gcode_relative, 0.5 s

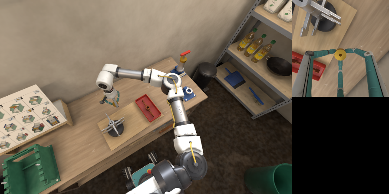R 604 -40 117, 0 0 -100, 100 5 0, 35, tips 0 -24 198, 21 12 199, -20 12 199. Camera 133 -37 1001, 41 -22 -88, -48 -88 0

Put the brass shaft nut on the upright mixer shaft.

G91 G1 X-66.0 Y36.6 Z55.5 A-0.3 B-0.1 C19.4 S20.5
